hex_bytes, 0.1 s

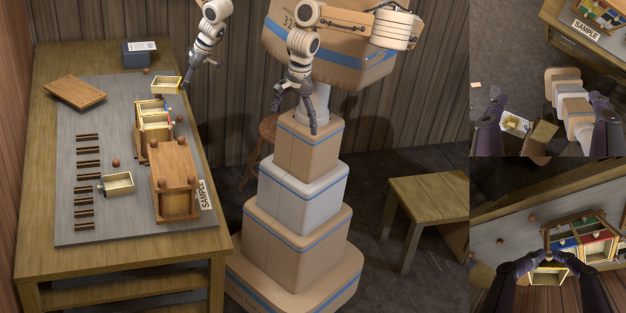R -126 1004 1697, -39 92 2, -12 -3 -99, 7, tips 0 -10 145, 0 14 146. L 203 883 1329, 0 100 0, -69 0 73, 126, tips 0 75 146, 0 -74 147. Base. Camera 1205, 3 61 79, 100 -4 0

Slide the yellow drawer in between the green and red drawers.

8F38C17C77BD7E1749FFF800800800800800800800800800800800800000800800800800800800800800800
